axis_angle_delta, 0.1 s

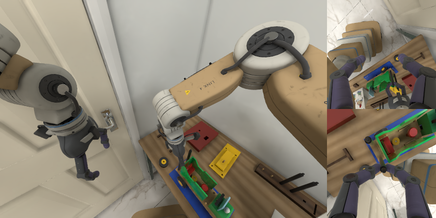R 309 -111 942, -5 -22 -97, -100 0 5, 6, tips 0 -8 145, 0 14 146. L 270 152 1096, 0 -1 -100, 100 -8 1, 65, tips 0 42 146, 0 -40 147. Base. Head -7 41. Camera 103 -10 1412, 75 -9 -66, -12 -99 0

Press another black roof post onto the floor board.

right position: 0.0 0.0 -0.3; gripper: 0.0; thumb: 0.0 2.9 -1.9; index: 0.0 -4.5 -3.4
left position: 0.0 0.0 0.0; rotation: 1.00 -0.03 0.01 0.1; gripper: 6.6; thumb: 0.0 0.0 0.0; index: 0.0 0.0 0.0
base: 0.0 0.0 0.0
head: -0.1 0.0
